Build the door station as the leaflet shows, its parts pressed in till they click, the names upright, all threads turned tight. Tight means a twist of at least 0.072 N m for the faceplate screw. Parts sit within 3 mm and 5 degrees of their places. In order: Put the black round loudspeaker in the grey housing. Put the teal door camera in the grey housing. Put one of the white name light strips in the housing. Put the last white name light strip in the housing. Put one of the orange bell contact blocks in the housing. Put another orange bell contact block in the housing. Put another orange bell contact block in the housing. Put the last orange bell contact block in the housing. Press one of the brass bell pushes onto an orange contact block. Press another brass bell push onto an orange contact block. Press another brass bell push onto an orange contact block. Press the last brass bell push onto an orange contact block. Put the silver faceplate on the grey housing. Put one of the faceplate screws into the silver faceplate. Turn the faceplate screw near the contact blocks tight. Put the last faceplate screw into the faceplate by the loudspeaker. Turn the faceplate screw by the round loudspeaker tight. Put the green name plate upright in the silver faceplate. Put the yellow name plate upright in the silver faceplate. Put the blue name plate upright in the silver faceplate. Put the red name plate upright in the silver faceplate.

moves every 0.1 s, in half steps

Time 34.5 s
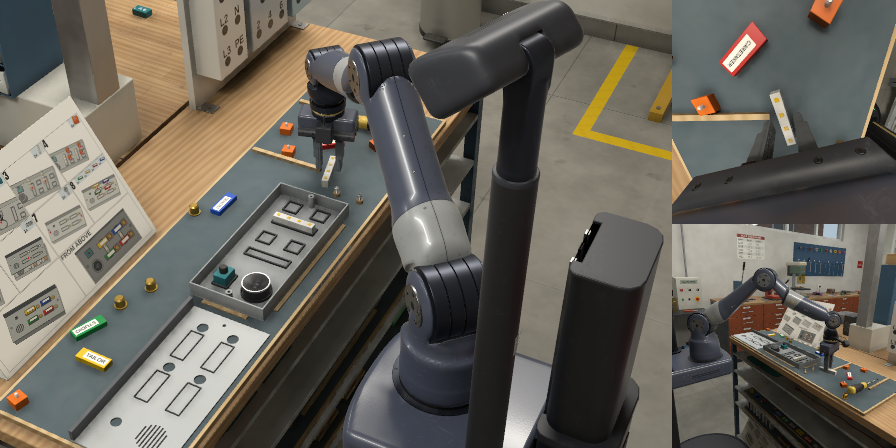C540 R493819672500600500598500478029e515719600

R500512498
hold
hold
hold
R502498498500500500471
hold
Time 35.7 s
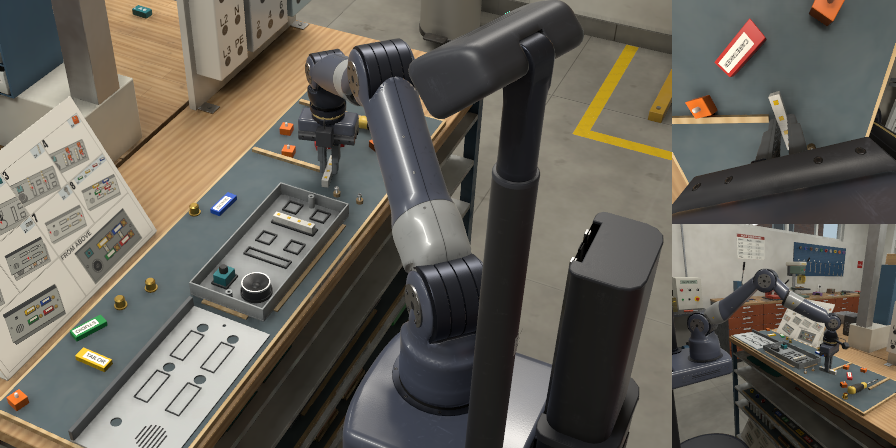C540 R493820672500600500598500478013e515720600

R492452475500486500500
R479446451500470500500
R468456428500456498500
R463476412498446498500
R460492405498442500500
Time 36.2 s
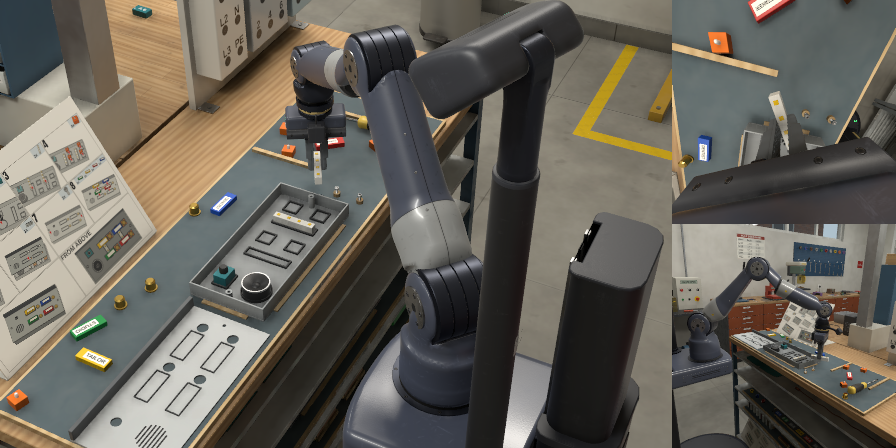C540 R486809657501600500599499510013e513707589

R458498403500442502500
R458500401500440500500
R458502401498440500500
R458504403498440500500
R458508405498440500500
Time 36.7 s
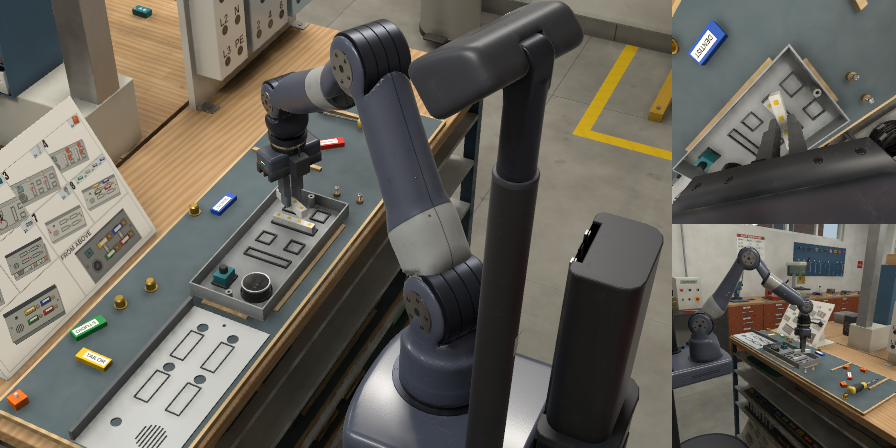C540 R474810630500600500578499563013e509698574

R460512407500444500500
R462518409500448502500
R469524424498460502500
R479528449498482500500
R490522475
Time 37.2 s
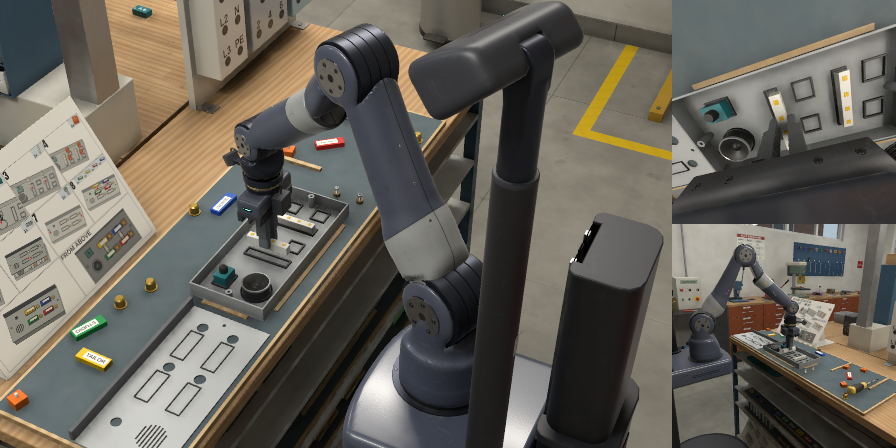C540 R465815609500600500548500588013e504695566

R497510492500500500500
R500502498
hold
hold
R502502500
R502504500
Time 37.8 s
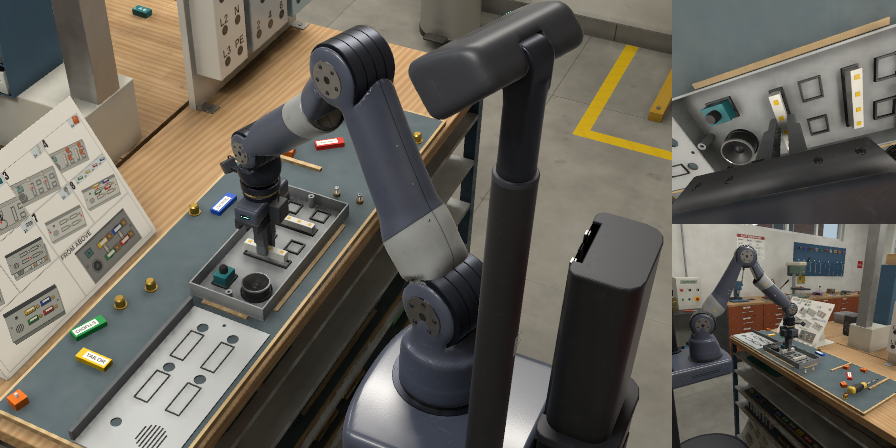C540 R464817608500600500548500588013e503696566

R502510500
R502516500
R502520500
R500518498
R500520498
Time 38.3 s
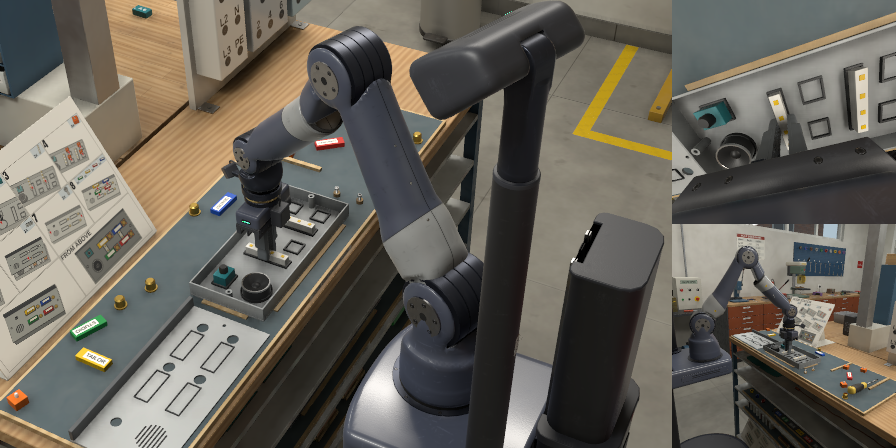C540 R465820608500600500548500588013e502697567

R500522498
hold
R500520498
R500508498
R500496498
R500494498
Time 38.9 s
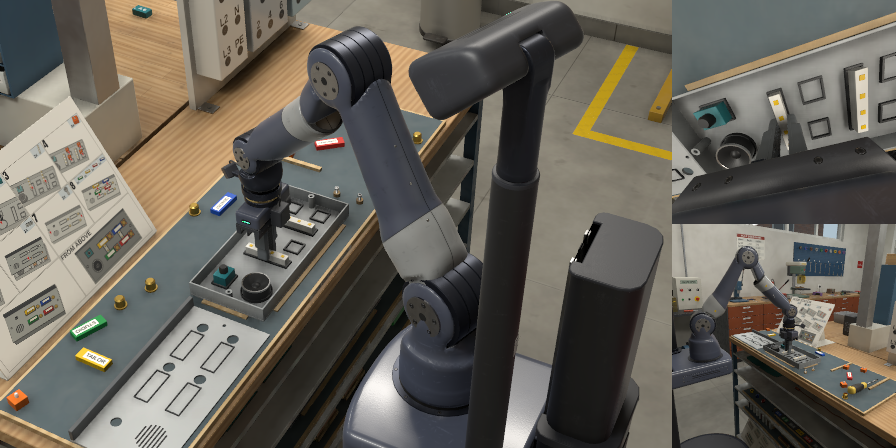C540 R465820608500600500548500588013e502697567

hold
hold
R500494498500500500526
hold
R500492498
hold
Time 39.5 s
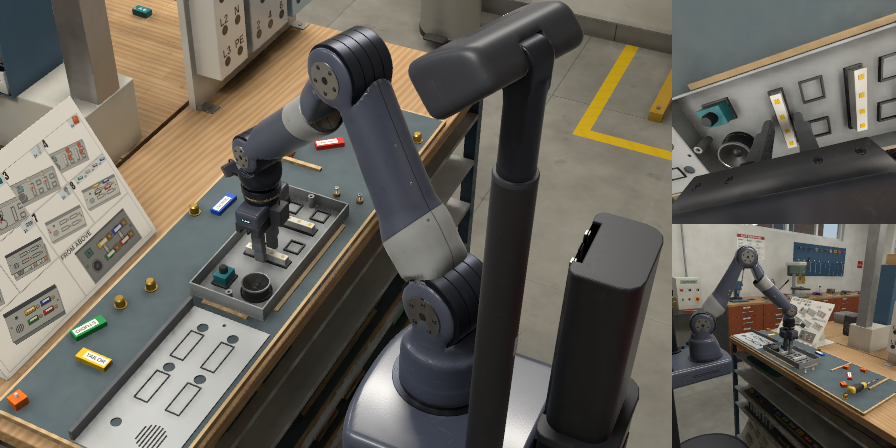C540 R464819608500600500548500588035e502696567

hold
hold
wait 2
R498488498
R494468494
R477456479500502500500
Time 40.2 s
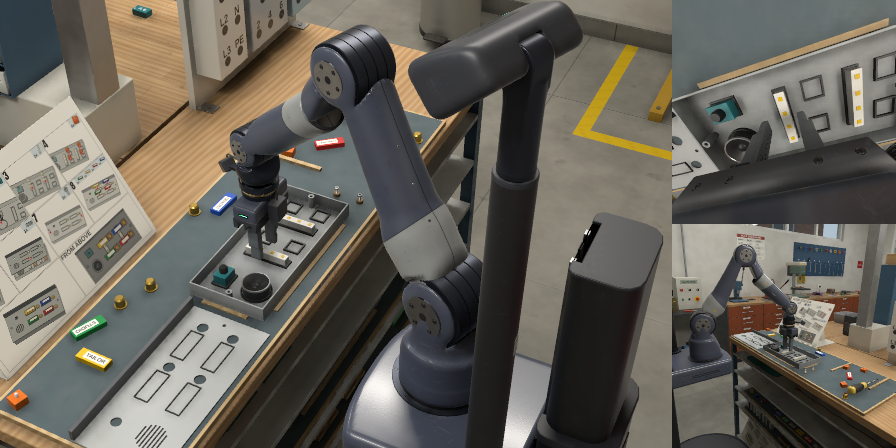C540 R463814607500600500548500588039e503695565

R451458455500504500500
R430470438500506500500
R422486431500506500500
R418496429500506500500
R418498429498508502500
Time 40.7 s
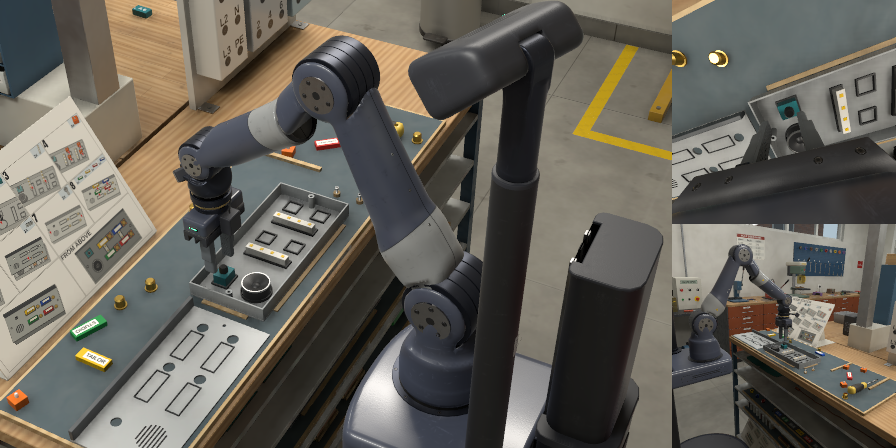C540 R443809590501600501553499585039e498694556

R416500427498508502500
R416500427500506500500
R418500429500506500500
R418498429500508502500
R418498429498508502500
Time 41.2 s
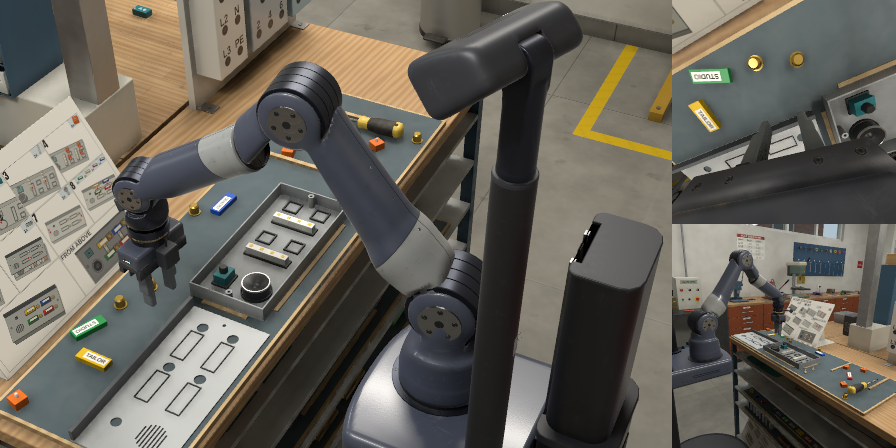C540 R420809570501600501559499581039e485699548

R418500429498506502500
R418500427500506502500
R418500427500506500500
R418500429500506500500
R420502429500508502500
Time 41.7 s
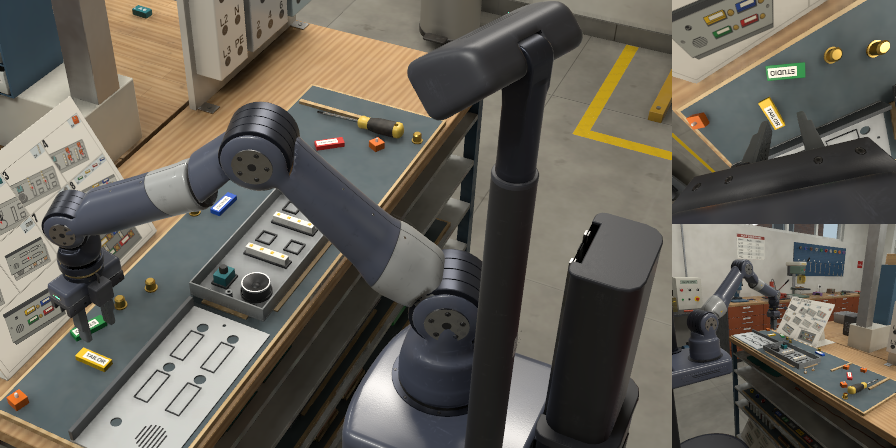C540 R396809550501600501564499577039e472710539

R420502429500508502500
R418504429498506502500
R418506429498506502500
R422508431500506500500
R434512442
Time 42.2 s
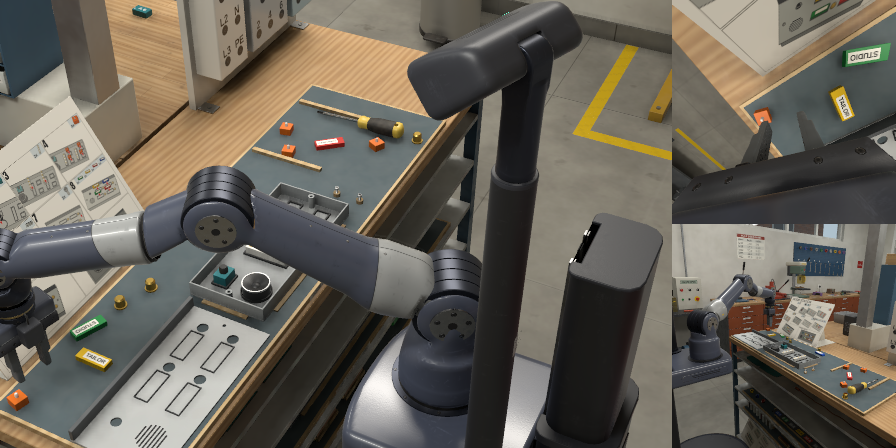C540 R374812530501600500568499573039e457729530

R452516459500502502500
R475512478
R491506491
hold
hold
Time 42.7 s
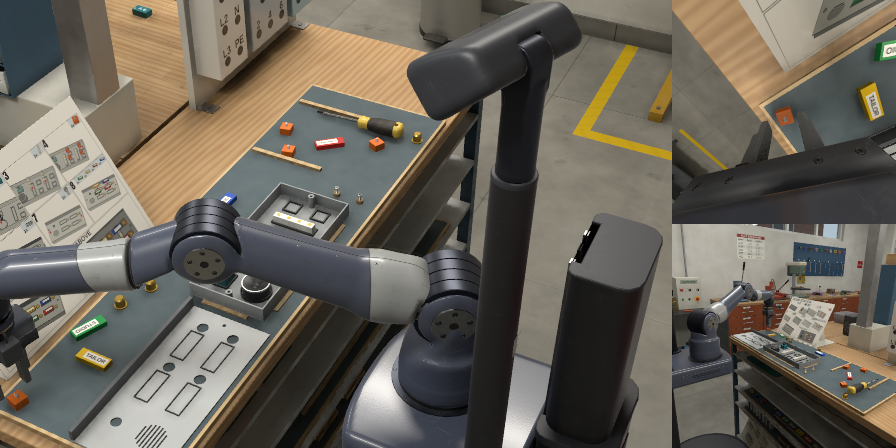C540 R369814526500600500569500572039e452741527

hold
hold
hold
R506496502
hold
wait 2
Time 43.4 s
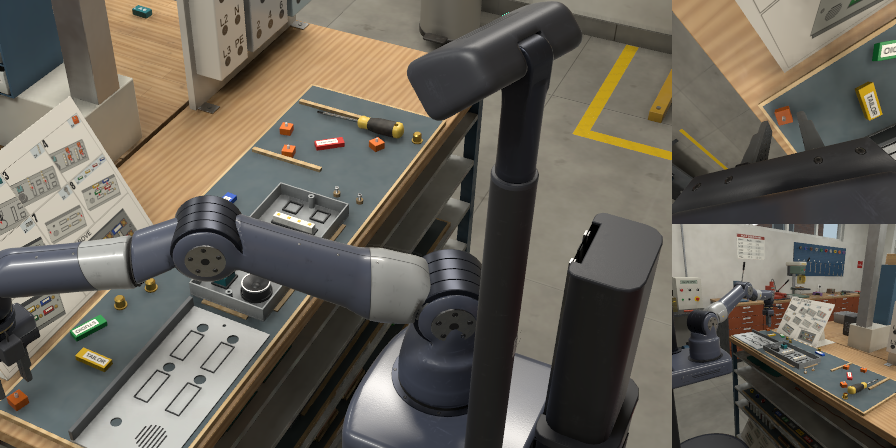C540 R369814526500600500569500572039e452740527

R502512500
R504526498
R504532498
R502528498
R502516500
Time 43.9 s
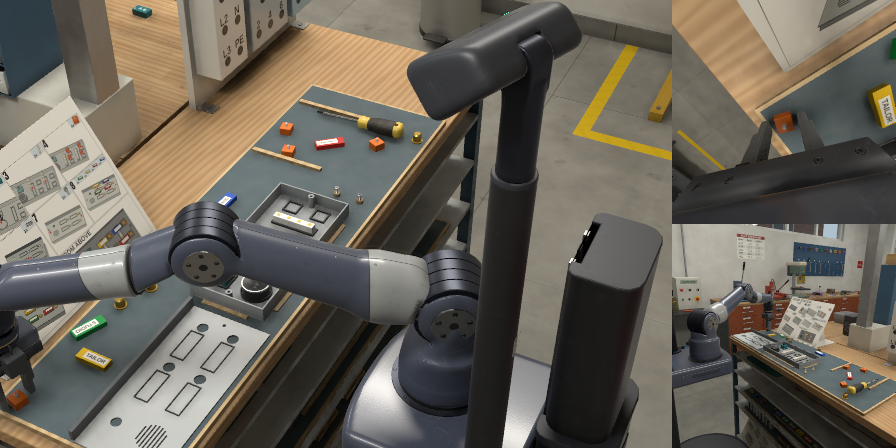C540 R369821525500600500569500573039e452742527

hold
hold
R502498500500500500461
hold
hold
hold
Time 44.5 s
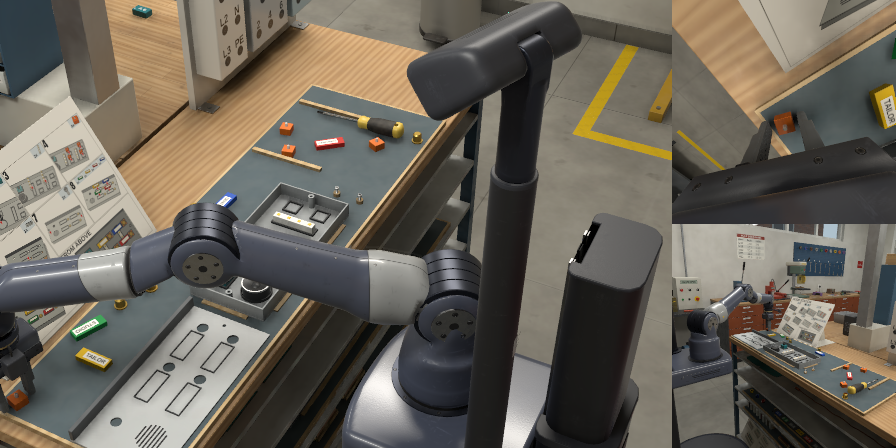C540 R369821525500600500569500573039e451743527

hold
hold
hold
R504498502
R504494502
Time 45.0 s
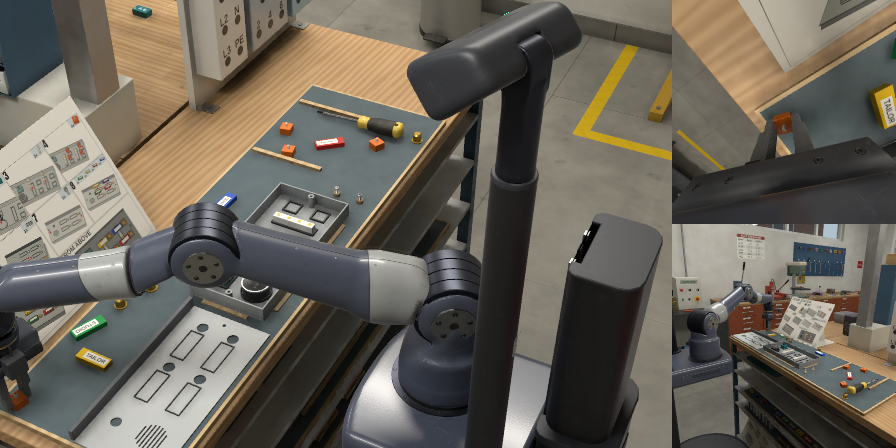C540 R369821525500600500569500573023e452742527

R511480509
R521464517
R542456535500498502500
R563460550500494500500
R578468563500494500500
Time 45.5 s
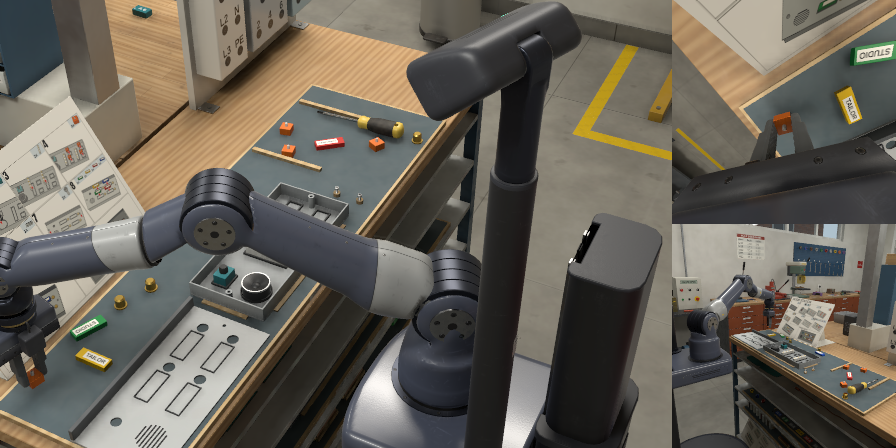C540 R378813533500600500567500574023e458727530

R580478565500494500500
R582482567500494500500
R584486567500494498500
R584490567500494498500
R582492567500494500500
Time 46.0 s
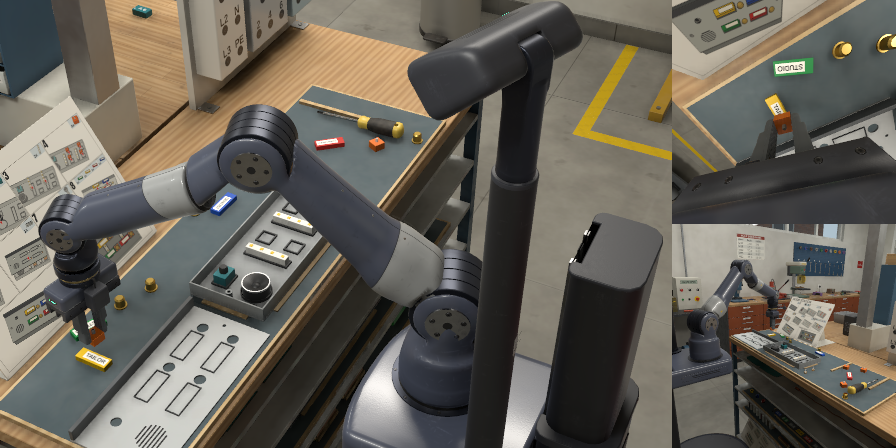C540 R399809551500600500563500578023e473709539

R582492567500494500500
R582494567500494498500
R582496567500494498500
R582498567500494500500
R582498567500494500500
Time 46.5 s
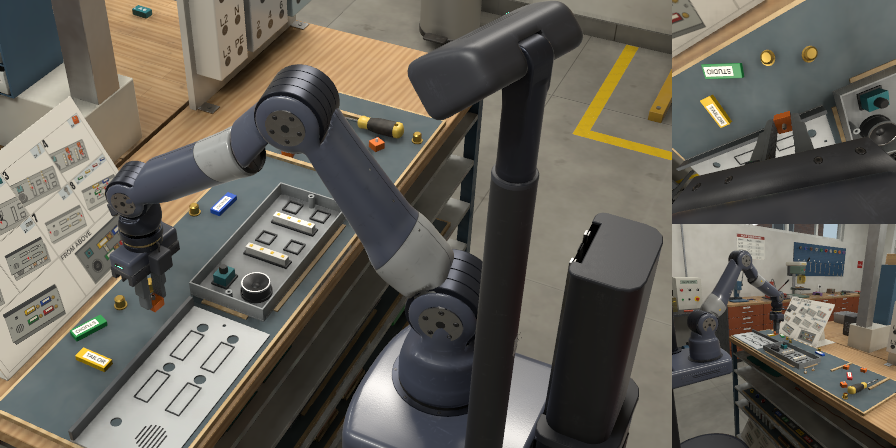C540 R422808569500600499558501581023e486699547

R582498567
R582498567502494498500
R582498567502494500500
R582500567500494500500
R580500567500494500500
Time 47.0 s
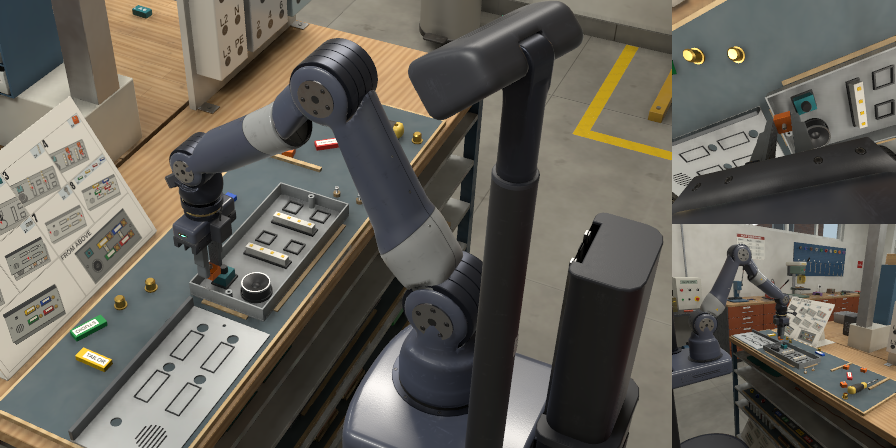C540 R444808588499600500554501584023e498693554

R580498567500494498500
R582498567502494498500
R582504567502494500500
R580508565500494500500
R576518563
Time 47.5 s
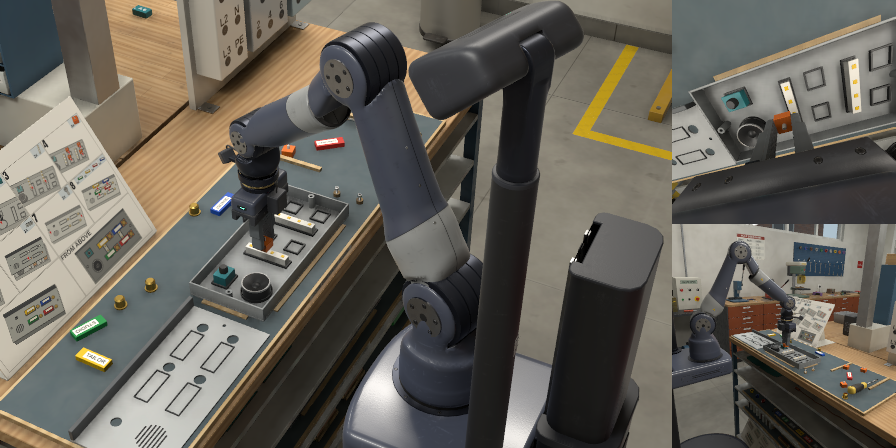C540 R466809606499600499549501587023e508692561

R569526556502498498500
R548534539
R525534520
R510520507500500500500
R504506502
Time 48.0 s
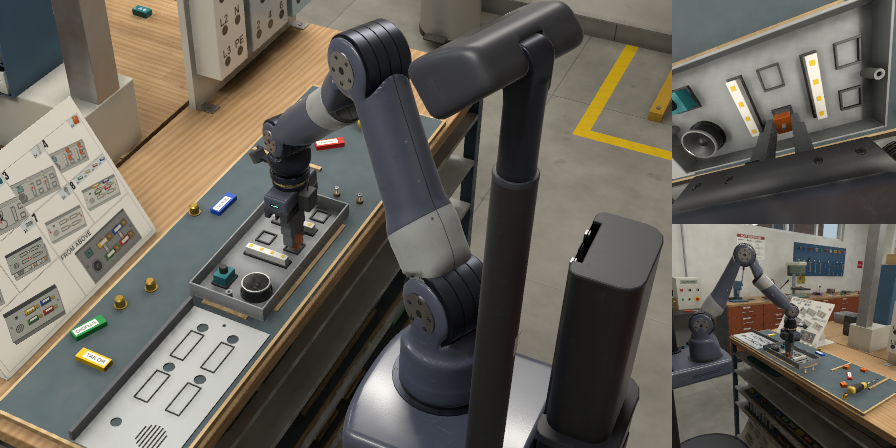C540 R477817615500600500548500588023e509695569

hold
hold
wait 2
R498500498
hold
R500500498
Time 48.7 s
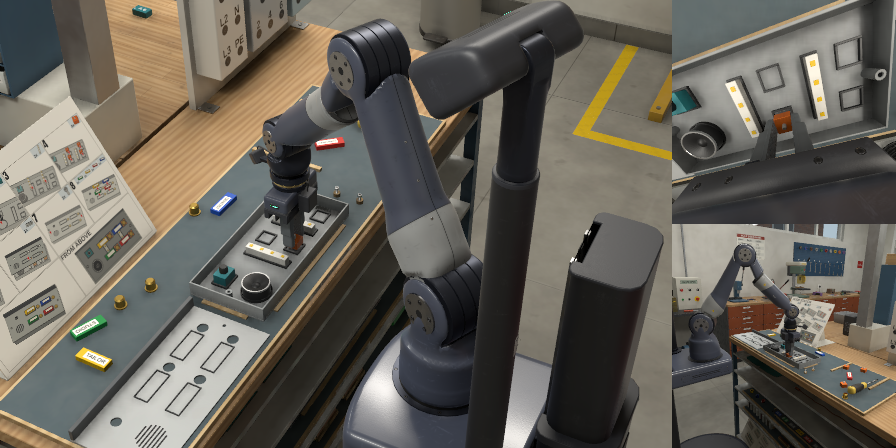C540 R476817615500600500548500588023e509695569

hold
hold
R500498500498500498500
R500500500498500496500
R500508500498500496500
R502516498
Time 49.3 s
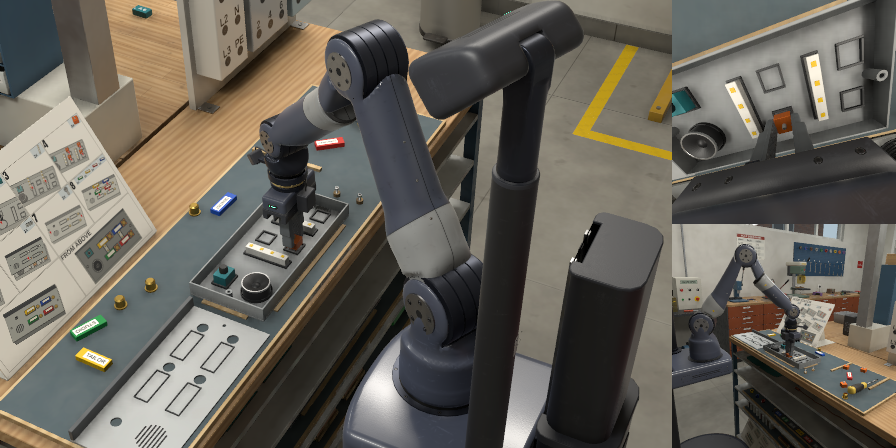C540 R476818615502600499548500588023e508696570

R502520500
R502518498
R502518498
R502522498
hold
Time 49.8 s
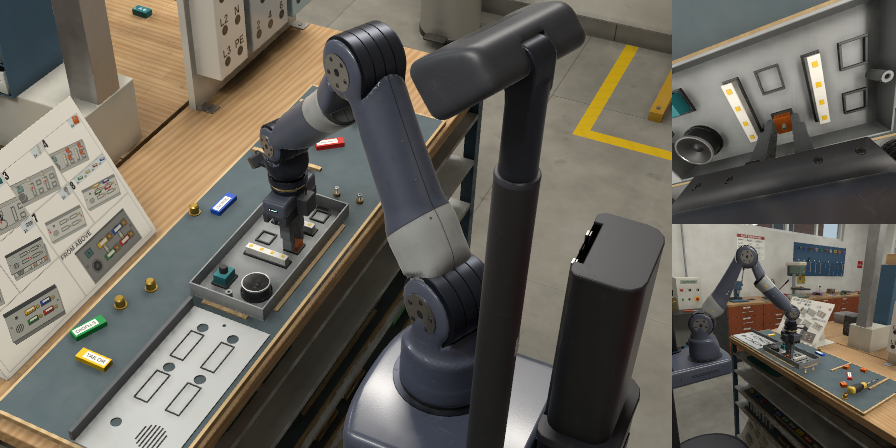C540 R476819615502600499548500588023e507697571

R502518498
R502506498
R502496498
R502492498
hold
hold
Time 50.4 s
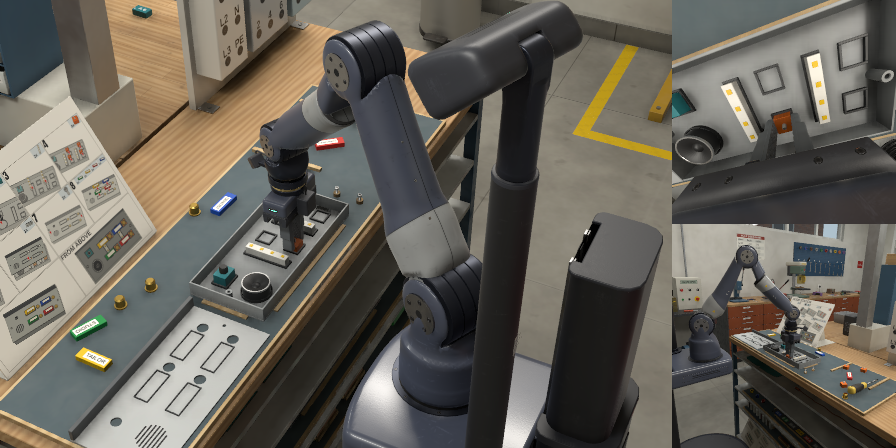C540 R476819615502600499548500588023e508696571

R502492498498498500512
hold
hold
hold
hold
hold
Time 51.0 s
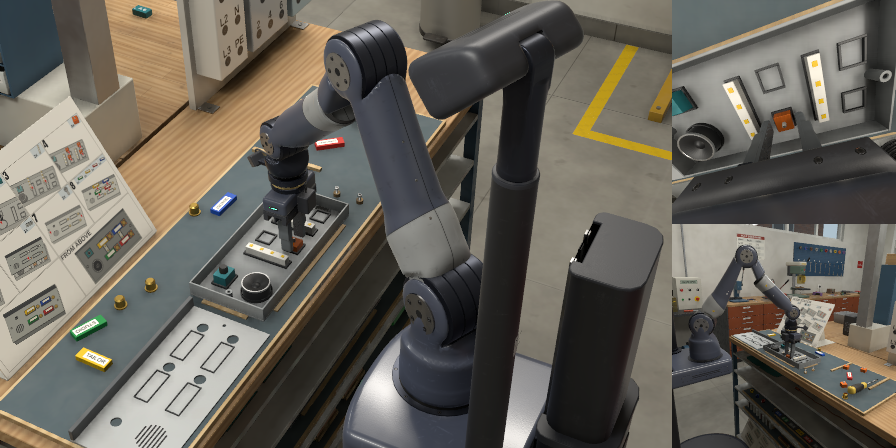C540 R476818615502600498547500588035e508696571

R502488502500498500500
R503468508500494500500
R514462525500480500500
R527470550500460502500
R535482574500444502500
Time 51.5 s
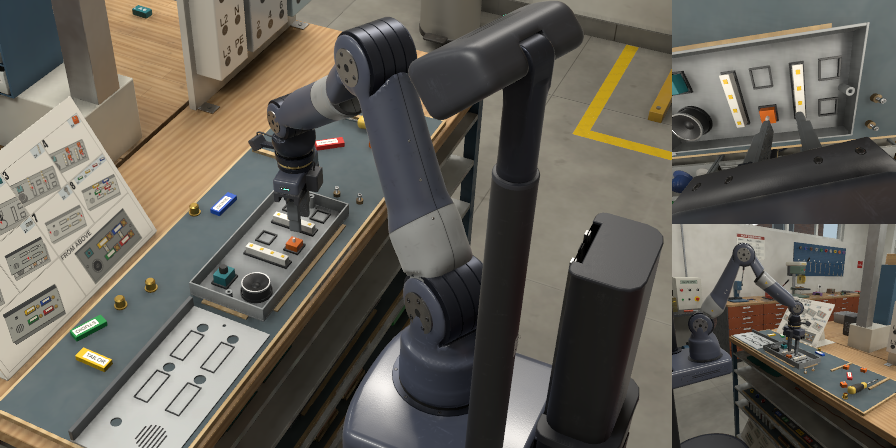C540 R480811623502600499527501596035e511695570

R541494585500434502500
R543500589500430502500
R544500591500430502500
R543500587502430502500
R541502585502432502500
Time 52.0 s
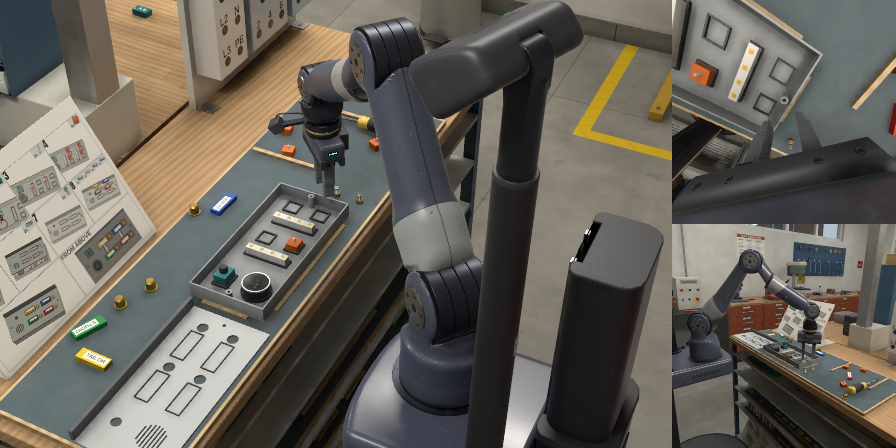C540 R492811648500600499462501593035e516701583

R535506574502444502500
R527510554502468500500
R516508531502486500500
hold
hold
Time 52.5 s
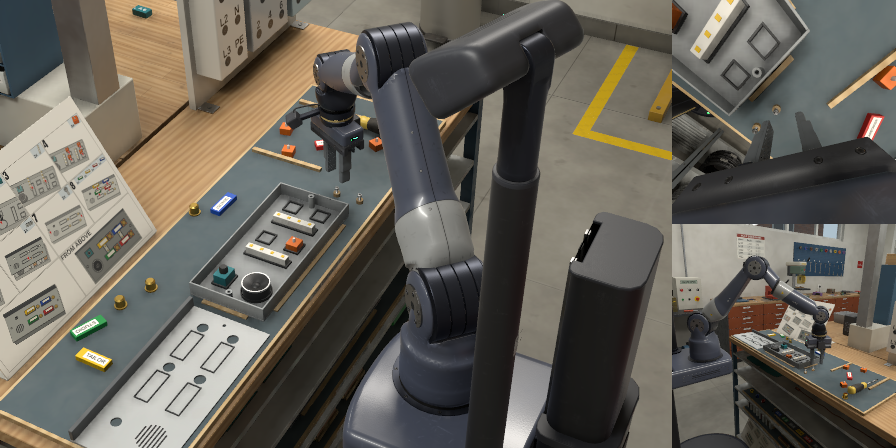C540 R497813658500600500443500582035e518708591

hold
hold
B500499500
B500492500
B500478499
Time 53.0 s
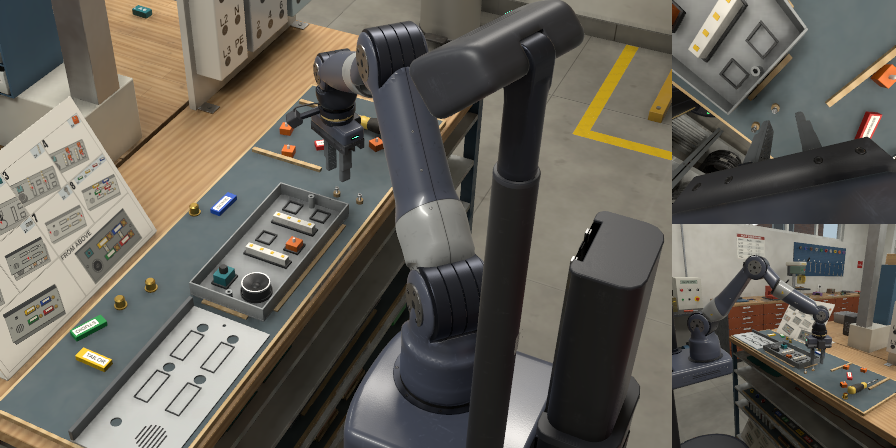C540 R498813660500600500443500582035e519707592

B499463498
B499451498
B499446498
B499445498
B499449498
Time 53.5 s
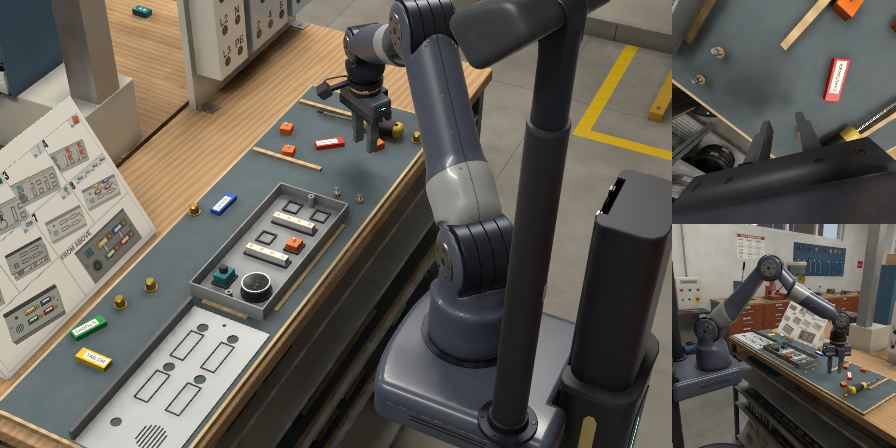C540 R512813685500600500444500583035e532707615

R500498498 B500458498
B500471499
B500486499
hold
hold
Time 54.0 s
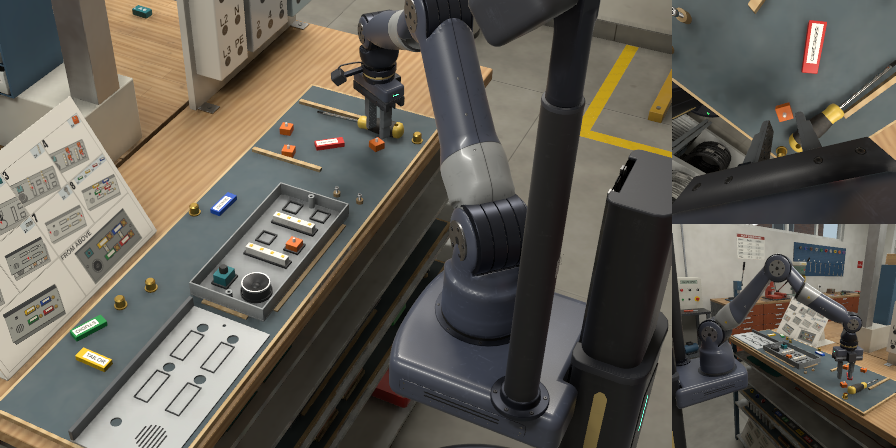C540 R518813694500600500444500583035e538707626

hold
hold
R500504500
R498510500
R498520500
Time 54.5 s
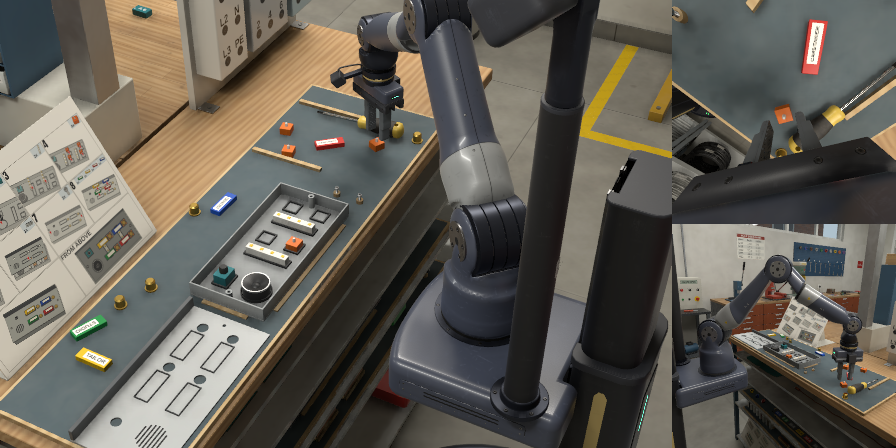C540 R517815695500600500444500583035e538708627

R500526500
R500528498
R500524498
R500514498
hold
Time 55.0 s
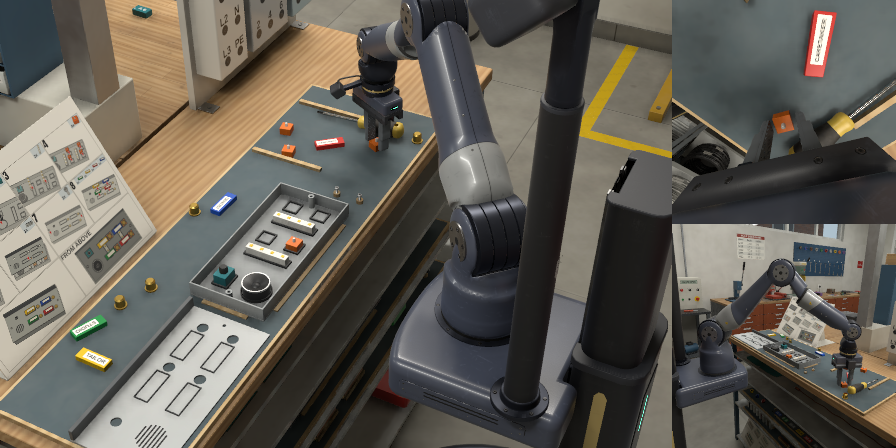C540 R517821695500600500444500583035e537711630

hold
hold
R502500498500500500465
hold
hold
hold
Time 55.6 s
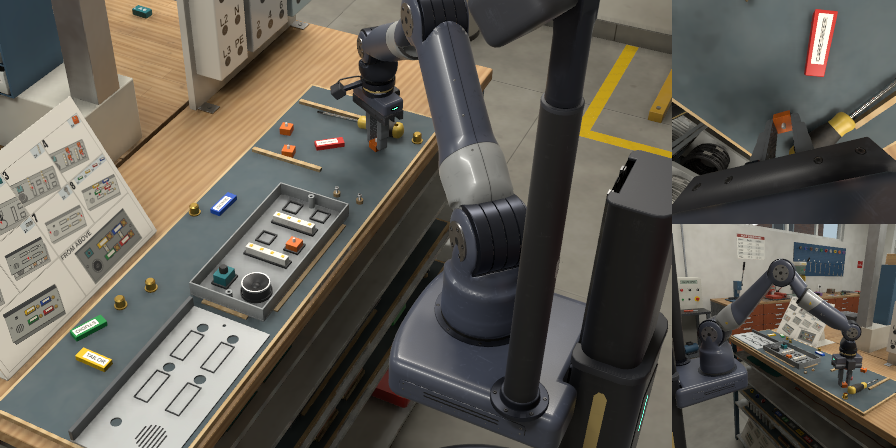C540 R518821694500600500444500583023e537711630

R498488494500504500500
R493470486500508500500
R482460465500518500500
R470458438500534500500
R461464419500546500500
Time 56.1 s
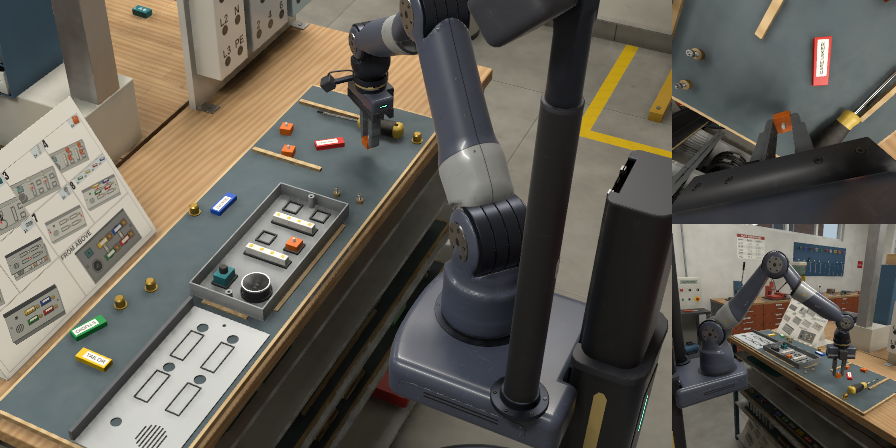C540 R512813685500600500462500592023e536704623

R458472409500552500500
R456482407498554500500
R454488405498554500500
R452492405498554500500
R454494405500554500500
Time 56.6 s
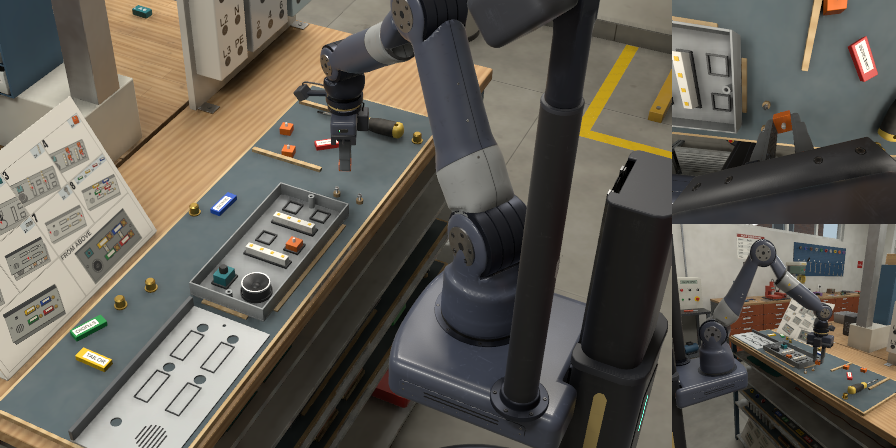C540 R499809659500600500512500599023e533694606

R456496407500554500500
R456498407498554502500
R461506419498544502500
R470518438500526500500
R480528461500510500500
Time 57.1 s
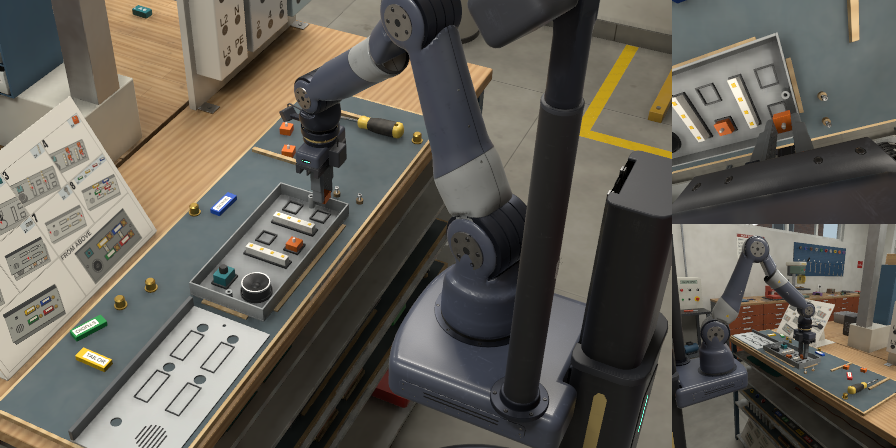C540 R489811638500600501547499588023e529691596

R491538483
R500534496
R502516500
hold
hold
R500502500
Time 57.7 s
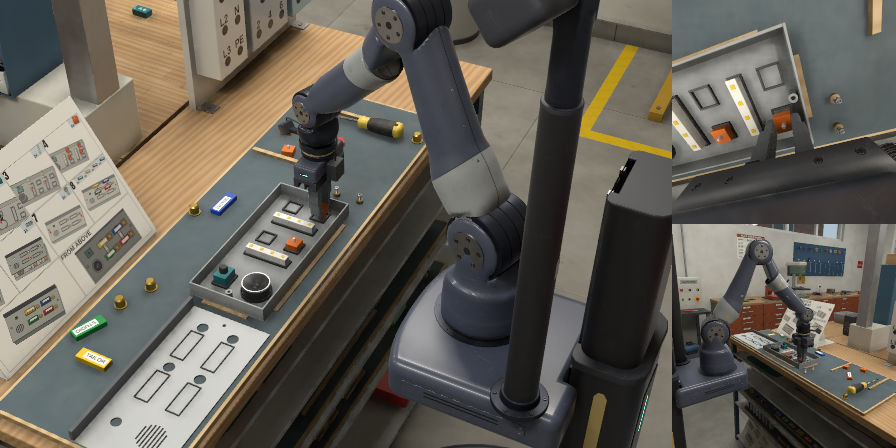C540 R489817637500600500547500588023e526693598

R500506500
R500512500
R502516500
R502518500
R500518500
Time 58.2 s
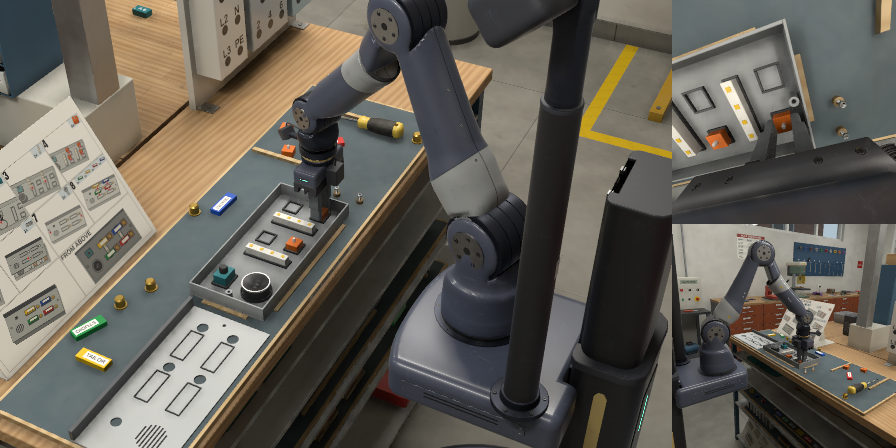C540 R488820637500600500547500588023e524694599

R500520500
R500520500
hold
R500518500
R500506500
R500494500
